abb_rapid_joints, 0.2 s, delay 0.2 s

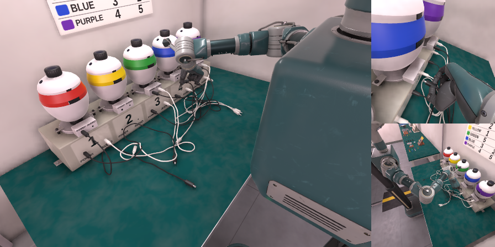R joints 68 55 -77 96 -139 95 -44, 595 -337 110, 32 8 -95, 1 -100 -8, 1, tips 19 35 106, 19 56 108, 6 46 62, -10 43 56, -22 42 51. Torso joints 703. Base. Camera 63 287 538, 51 -59 -62, -77 -64 -3
MoveAbsJ [67.7,54.9,-76.9,95.5,-138.8,95.0,-44.1], vmax, fine, tool0;
g_MoveTo 0.9;
Set_thumb [19.1,34.9,106.1];
Set_index [18.6,56.0,107.8];
Set_middle [6.2,45.6,62.4];
Set_ring [-10.0,43.4,55.9];
Set_little [-21.9,41.7,50.7];
Set_torso [702.9];
Set_base [0.0,0.0,0.0];

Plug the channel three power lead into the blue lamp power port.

MoveAbsJ [68.5,52.7,-76.8,91.4,-138.8,94.5,-45.3], vmax, fine, tool0;
g_MoveTo 0.2;
Set_thumb [20.3,45.9,101.2];
Set_index [21.2,44.2,100.0];
Set_middle [6.2,45.6,62.5];
Set_ring [-10.1,43.5,55.9];
Set_little [-22.1,41.6,50.7];
Set_base [-0.1,0.0,0.0];
